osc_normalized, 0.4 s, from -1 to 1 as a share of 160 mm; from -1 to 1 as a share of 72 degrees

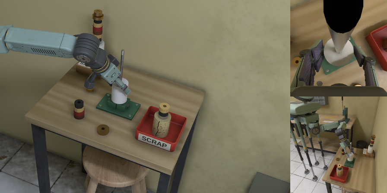R 771 -65 105, 56 -11 -82, -19 -98 0, 66. Camera -56 -686 920, 66 41 -64, 59 -80 10

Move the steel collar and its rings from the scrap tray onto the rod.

[-0.187, 0.020, 0.278, 0.004, 0.007, 0.000, 0.14]
